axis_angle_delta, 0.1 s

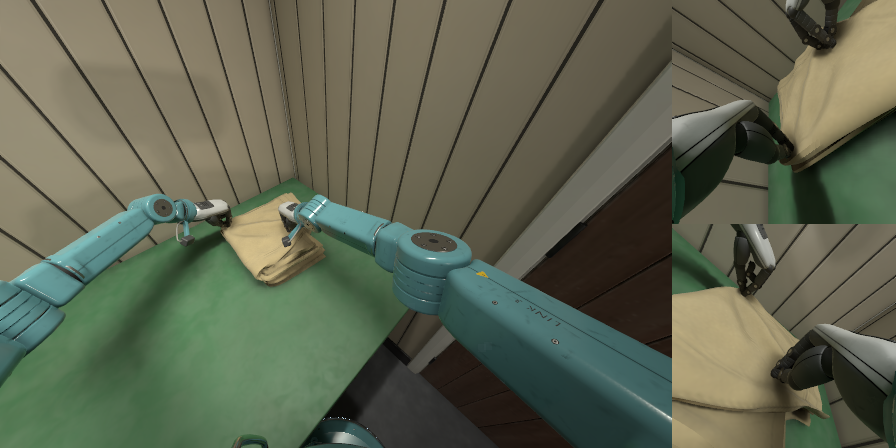R 642 145 54, 21 15 -97, 76 59 26, 0, tips 12 48 122, 21 44 123, 3 48 126. L 656 351 54, 26 6 -96, -78 59 -18, 0, tips 10 -47 123, 17 -51 125, 7 -45 63. Base. Head 0 45. Camera 149 0 564, 71 0 -71, 0 -100 0

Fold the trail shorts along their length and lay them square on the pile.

right position: 0.1 -0.1 -0.2; rotation: -0.52 0.57 -0.64 0.1; thumb: 0.6 2.5 -1.4; index: -0.3 -1.6 -1.0; middle: 0.2 -1.2 -0.7
left position: -0.1 0.2 -0.2; rotation: 0.18 0.67 -0.72 0.1; gripper: 0.0; thumb: 0.9 -2.9 -1.5; index: 0.6 2.9 -1.7; middle: 0.0 0.1 0.0
base: 0.0 0.0 0.0
head: -0.1 0.0
